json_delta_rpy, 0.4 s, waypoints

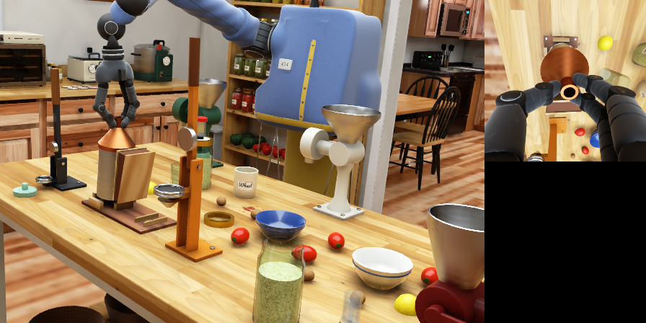R 974 -123 266, -7 4 -100, -98 21 7, 11, tips 0 -16 175, 15 20 178, -15 14 177. Base. Camera 2102 1063 591, -81 -53 -25, -57 82 8

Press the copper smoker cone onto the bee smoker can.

{"arm": {"position": {"x": 1.5, "y": -2.9, "z": -0.3}, "rotation": {"roll": 0.2, "pitch": 0.0, "yaw": 0.0}, "grip": 0.00, "thumb": {"thumb_x": 0.0, "thumb_y": 25.2, "thumb_z": -12.7}, "index": {"index_x": 0.0, "index_y": -24.9, "index_z": -10.0}, "middle": {"middle_x": 0.0, "middle_y": -17.1, "middle_z": -7.9}}}
